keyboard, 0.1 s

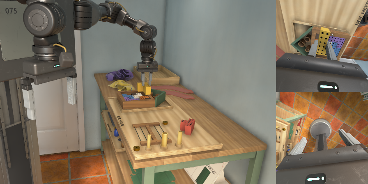R -203 246 581, 0 100 0, -56 0 -83, 110. L 62 424 1373, 1 100 0, -98 1 -22, 28. Base. Camera 593, 1 33 94, 100 -3 0

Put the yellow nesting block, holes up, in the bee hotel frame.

L> a2 f2 w22 q1 x28
